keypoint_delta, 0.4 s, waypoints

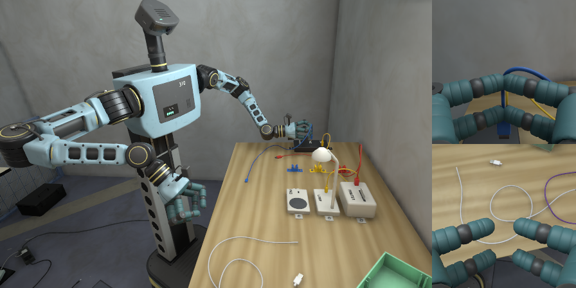R -89 446 507, 61 74 -27, -41 0 -91, 16, tips 19 -16 109, 19 16 109, -19 16 109, -19 -16 109. L 415 498 1104, 97 -7 -22, -22 7 -97, 0, tips 19 5 109, 19 -6 109, -19 -6 109, -19 6 109. Base. Camera 617, -5 43 90, 99 11 0

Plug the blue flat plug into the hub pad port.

R500501499t500500501i500500500m500500501r500500501 L500517499502494503501494503t500489490i500517484m500516485r500484485 B500500500
